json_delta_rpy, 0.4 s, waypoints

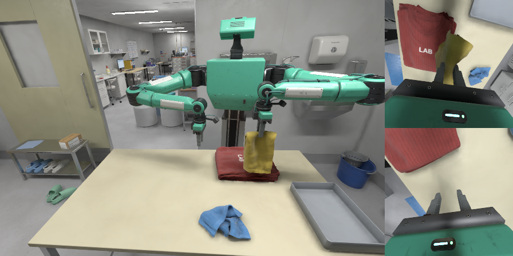R 384 -135 200, 0 0 -100, 100 4 0, 41. L 384 166 290, 0 0 -100, 96 28 0, 21. Base. Camera 1202 103 679, -86 -29 -42, -31 95 -4

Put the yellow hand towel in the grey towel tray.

{"right": {"position": {"x": -0.4, "y": -0.6, "z": 0.1}, "rotation": {"roll": 0.2, "pitch": 0.0, "yaw": -0.4}}, "left": {"position": {"x": -0.6, "y": -1.2, "z": 0.4}, "rotation": {"roll": 0.1, "pitch": 0.2, "yaw": 0.0}, "grip": 0.17}, "base": {"forward": -4.9, "left": 36.3, "turn_left": -0.1}}
